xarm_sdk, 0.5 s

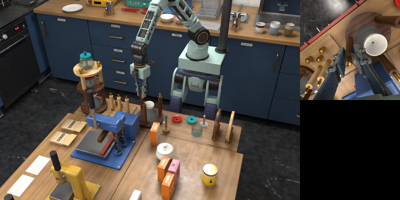R 482 -199 150, 0 0 -100, 32 95 0, 20. Base. Camera 1775 402 1172, -74 -31 -60, -37 93 -3
arm.set_servo_cartesian([482.2, -199.5, 149.8, -180.0, 0.0, 161.1])
arm.set_gripper_position(124)
base.move(0.0, 0.0, 0.0)

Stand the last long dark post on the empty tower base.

arm.set_servo_cartesian([482.4, -199.5, 141.2, -179.9, 0.0, 161.1])
arm.set_gripper_position(72)
base.move(0.0, 0.2, 0.0)
